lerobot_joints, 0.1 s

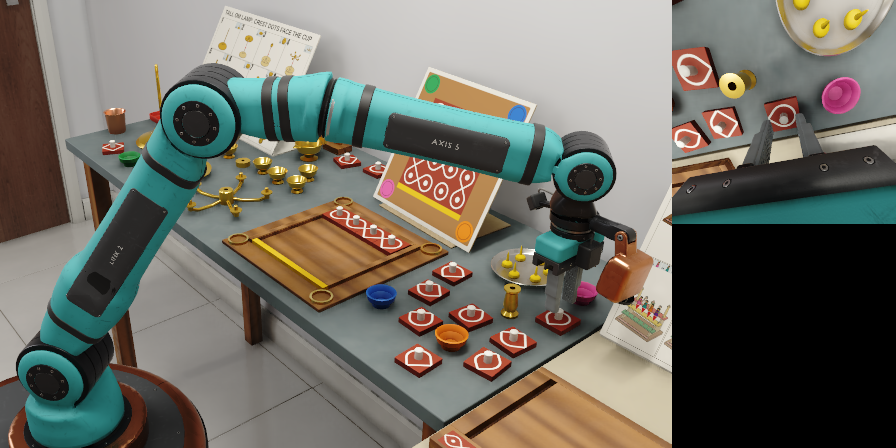R joints 40 28 72 0 80 42, 724 -560 45, 0 0 -100, 99 14 0, 32. Camera -83 -1249 703, 45 76 -46, 86 -51 0
{"j1.pos": 40.3, "j2.pos": 27.7, "j3.pos": 72.4, "j4.pos": 0.2, "j5.pos": 79.6, "j6.pos": 41.7, "grip.pos": 29}

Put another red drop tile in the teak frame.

{"j1.pos": 40.3, "j2.pos": 27.9, "j3.pos": 73.7, "j4.pos": 0.2, "j5.pos": 78.2, "j6.pos": 41.7, "grip.pos": 29}
